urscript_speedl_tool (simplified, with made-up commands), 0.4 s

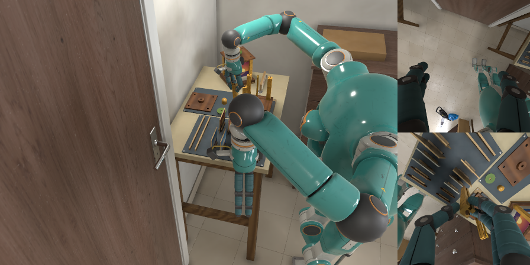R 107 884 1280, 9 99 7, -46 -3 89, 14, tips 0 -16 144, 12 15 146, -12 16 146. L 70 694 582, 0 100 1, 7 -1 100, 126, tips 0 75 145, 12 -74 147, -12 -74 147. Base. Camera 1111, -4 66 75, 100 5 0

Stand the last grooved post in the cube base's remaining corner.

right: speedl(in_tool([-0.248, 0.008, 0.098, -0.01, -0.13, 0.01]), a=5)
right: rq_move(254)
right: set_thumb([0.000, 0.000, 0.000])
right: set_index([0.000, 0.000, 0.000])
right: set_middle([0.000, 0.000, 0.000])
left: speedl(in_tool([0.000, 0.000, 0.000, 0.00, 0.00, 0.00]), a=5)
left: rq_move(0)
left: set_thumb([0.000, 0.000, 0.000])
left: set_index([0.000, 0.000, 0.000])
left: set_middle([0.000, 0.000, 0.000])
set_base([0.000, 0.000, 0.000])
